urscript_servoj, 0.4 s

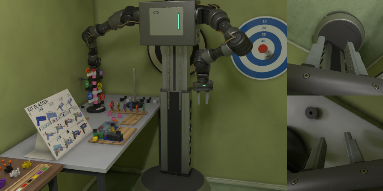R joints -37 71 -77 70 36 -8 132, -65 -685 65, 18 -19 -96, -72 -69 0, 33. L joints 67 34 -124 132 -65 -45 29, 250 250 181, 0 0 -100, 42 -91 0, 37. Torso joints 933. Base. Camera 2123 557 716, -91 -33 -25, -33 94 -3
servoj([-0.6454, 1.2314, -1.3516, 1.2248, 0.6345, -0.1359, 2.3049]) # right
rq_move(178) # right
servoj([1.1710, 0.6018, -2.1587, 2.3096, -1.1419, -0.7784, 0.4996]) # left
rq_move(168) # left
set_torso([0.933])
set_base([0.000, 0.000, 0.0000])

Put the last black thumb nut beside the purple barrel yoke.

servoj([-0.6332, 1.2343, -1.3472, 1.2241, 0.6186, -0.1325, 2.3045]) # right
set_base([0.000, 0.000, 0.0001])
